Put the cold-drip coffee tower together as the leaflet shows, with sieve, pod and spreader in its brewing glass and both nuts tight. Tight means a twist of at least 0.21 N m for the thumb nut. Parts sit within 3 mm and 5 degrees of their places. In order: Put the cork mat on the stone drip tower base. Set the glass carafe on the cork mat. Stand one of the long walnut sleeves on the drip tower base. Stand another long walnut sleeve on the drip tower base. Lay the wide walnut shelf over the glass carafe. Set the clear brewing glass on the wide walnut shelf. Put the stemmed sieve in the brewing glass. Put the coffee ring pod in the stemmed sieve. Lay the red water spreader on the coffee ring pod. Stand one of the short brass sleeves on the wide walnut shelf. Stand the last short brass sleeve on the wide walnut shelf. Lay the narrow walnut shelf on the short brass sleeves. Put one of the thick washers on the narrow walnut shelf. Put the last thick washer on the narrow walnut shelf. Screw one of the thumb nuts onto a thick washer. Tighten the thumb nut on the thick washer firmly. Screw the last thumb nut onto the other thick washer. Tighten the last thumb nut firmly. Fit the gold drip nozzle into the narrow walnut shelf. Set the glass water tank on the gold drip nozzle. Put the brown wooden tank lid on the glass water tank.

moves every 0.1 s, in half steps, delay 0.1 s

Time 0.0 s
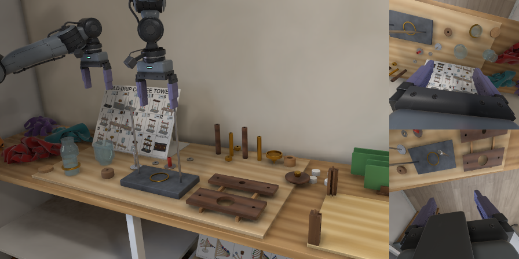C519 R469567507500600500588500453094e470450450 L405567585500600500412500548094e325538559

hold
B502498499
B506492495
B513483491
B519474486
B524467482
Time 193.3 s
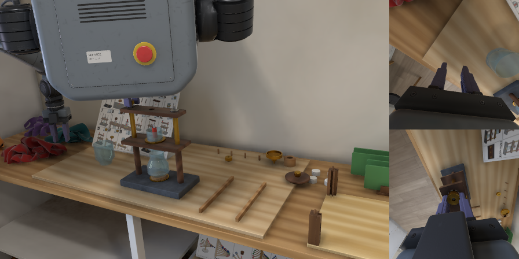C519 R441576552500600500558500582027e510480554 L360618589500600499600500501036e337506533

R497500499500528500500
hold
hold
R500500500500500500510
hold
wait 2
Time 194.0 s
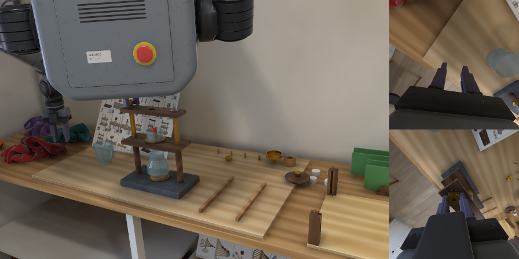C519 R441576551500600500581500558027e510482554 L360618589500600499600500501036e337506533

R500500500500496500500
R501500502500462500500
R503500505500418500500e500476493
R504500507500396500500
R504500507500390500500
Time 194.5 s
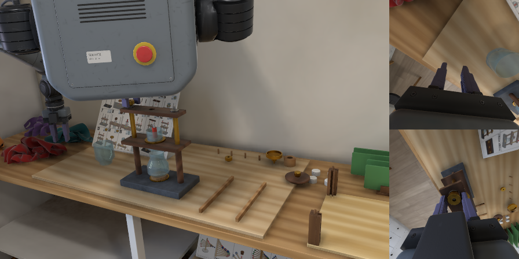C519 R441576552500600500559500580037e510480553 L360618589500600499600500501036e337506533

R501500506500390500500e494470490
R500498507500390500500
R500500507500388500500e489468485
R497500506500390500500
R496500505500390500500
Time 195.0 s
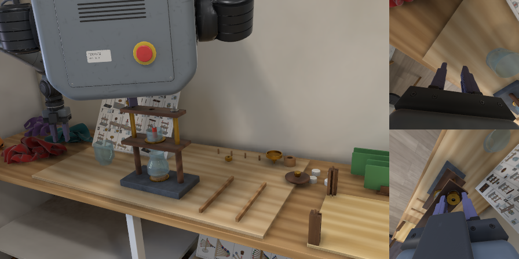C519 R441576554500600500459500591037e508472550 L360618589500600499600500501036e337506533

R494500506500390500500e482470480
R493500504501390502500e478468478
R494498501501390502500e481470479
R493498500500390500500
R493500500500390500500
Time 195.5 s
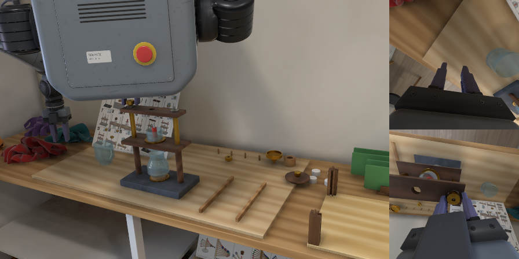C519 R440576555500600500400500510037e502464545 L360618589500600500600500501036e337506533

R495500499500390500500
R495500496500390500500e486486487
R494500494501390502500e497500499
R497500495501390502500e496498498
R499500494500390500500e496498498
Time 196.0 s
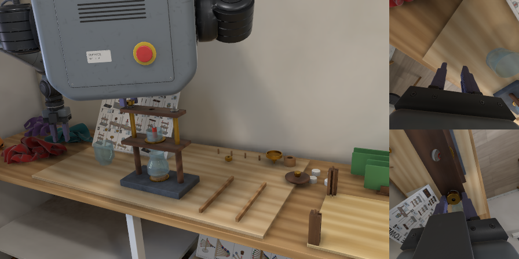C519 R438576554500600500434500425037e498460541 L360618589500600499600500501036e337506533

R498500492500390500500e501504502
R500500493500390500500e500500500
R503500494500390500500e502498499
R503500494500390500500
R504500495500390500500e501496497
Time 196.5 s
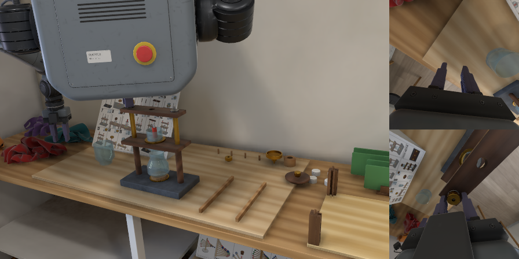C519 R438576552500600500534500406037e498459541 L360618589500600499600500501036e337506533

R505498497500390500500e504498500
R507500496500392500485e505498501
R505500497500426500500e503498501
R502500499500472500500
hold
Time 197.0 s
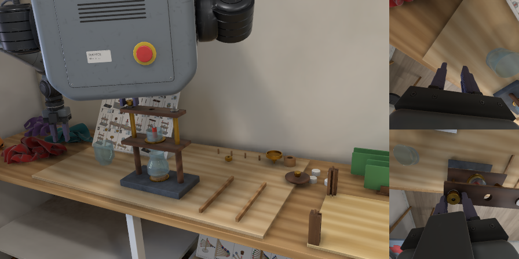C519 R439576551500600500598500482037e498458540 L360618589500600499600500501036e337506533

hold
hold
R500500500500504500500
R498500501500538500493
R495500503500582500500
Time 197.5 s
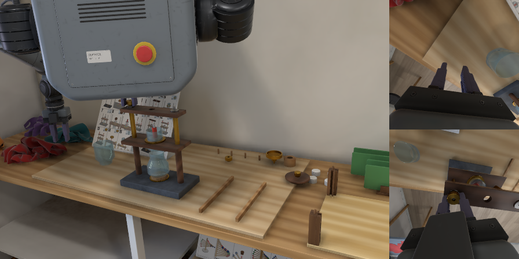C519 R439576551500600500599500483027e498458540 L360618589500600499600500501036e337506533

R493500504500604500504
R494500506500610500500
R496502505500612500500
R497502506500610500500
R498502508500610500500e512528516
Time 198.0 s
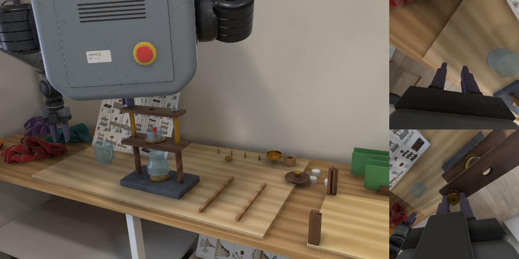C519 R438576552500600500554500416027e502466546 L360618589500600499600500501036e337506533

R500502507500610500500
R501502506500610500500
R502502508500610500500
R504502507500610500500
R505502504500612500500e514526513
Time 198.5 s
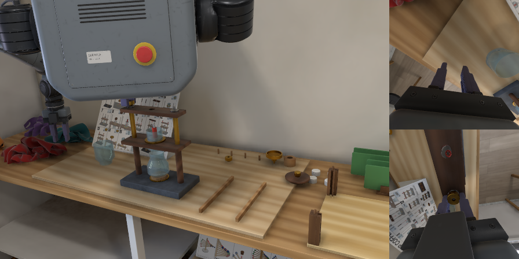C519 R438576554500600500445500417027e505474551 L360618589500600500600500501036e337506533

R506502503500610500500
R506502503500610500500
R507502500500610500500e512508505
R506502499500610500500e508500502
R506502499500610500500e507494500
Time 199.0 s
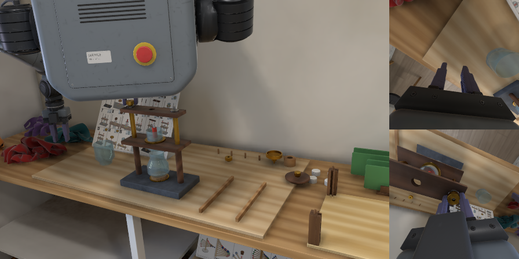C519 R440576555500600500400500508027e509480553 L360618589500600499600500501036e337506533

R507502496500610500500e507498500
R506502494500610500500e507500500
R503502494500610500500e505502501
R503502494500610500500e504506502
R500502493500612500500e503498501
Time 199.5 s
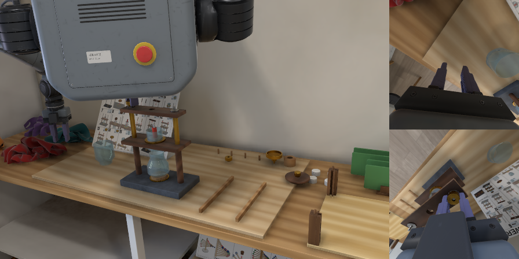C519 R441576554500600500457500590027e510480554 L360618589500600499600500501036e337506533

R500502493500610500500e500498500
R498502492500610500500e496494498
R496502493500610500500e498506501
R496502493500608500500e501522506
R497502495500574500500e501520506
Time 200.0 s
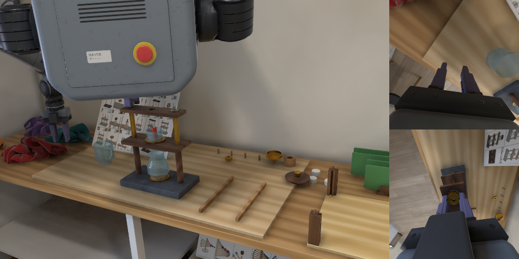C519 R441576552500600500558500581027e510480554 L360618589500600499600500501036e337506533

R499502498500528500500
hold
hold
R500502500500500500510
hold
hold
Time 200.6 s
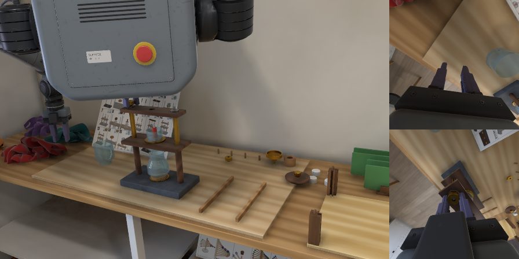C519 R441576552500600500582500558027e510483554 L360618589500600499600500501036e337506533

hold
R500500500500496500500
R501498502500460500500
R502498503500416500500
R503500505500394500500e499470491
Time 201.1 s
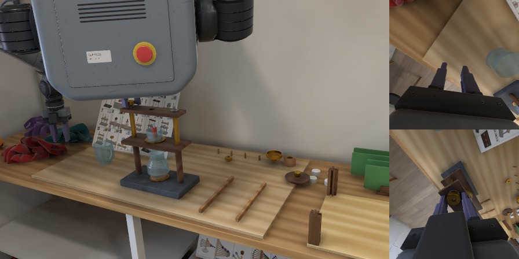C519 R441576552500600500578500562037e510482554 L360618589500600499600500501036e337506533

R504500507500388500500
R502500508500388500500
R500500507500388500500e490468487
R500500507500388500500
R497500506500388500500
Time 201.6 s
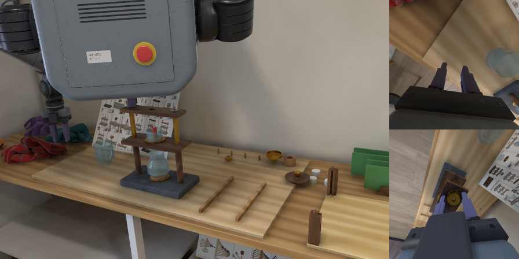C519 R441576553500600500478500598037e508474551 L360618589500600499600500501036e337506533

R496500505500390500500e483470482
R494498506501388502500
R493498504501388502500
R494500501500388500500e476470479
R493500500500388500500
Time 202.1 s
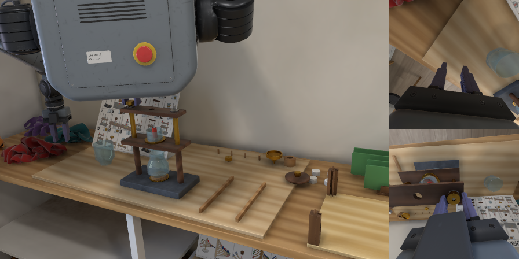C519 R440576555500600500404500527037e504467547 L360618589500600499600500501036e337506533

R493500500500390500500
R494500497500390500500
R494500497501388502500e488486486
R495500496501388502500e494494494
R497500495500390500500e496498498
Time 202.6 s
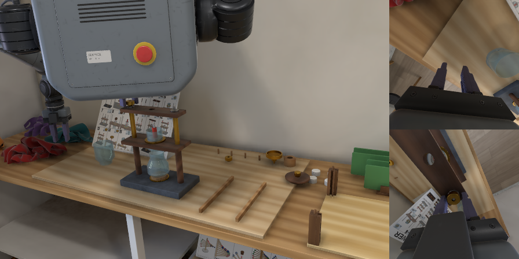C519 R438576554500600500430500429037e498460541 L360618589500600499600500501036e337506533

R498500492500388500500e498502501
R499500491500388500500e500500500
R502500492500390500500e499496498
R501500495500392500485e502498499
R501500497500426500500e505504504
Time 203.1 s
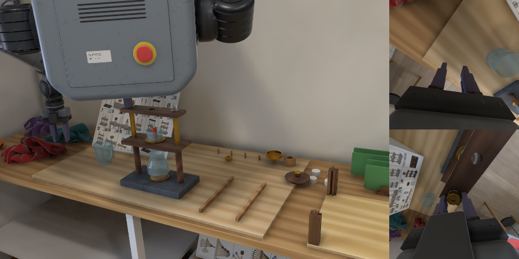C519 R438576553500600500519500402037e497459541 L360618589500600499600500501036e337506533

R501500497500472500500
hold
R500500500
hold
R500500500500502500500
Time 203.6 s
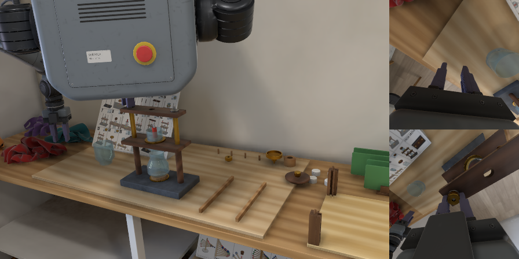C519 R438576552500600500558500419027e498460541 L360618589500600499600500501036e337506533

R499500503500536500493
R498500504500578500500
R497500506500598500504
R500500507500602500500
R500500507500602500500
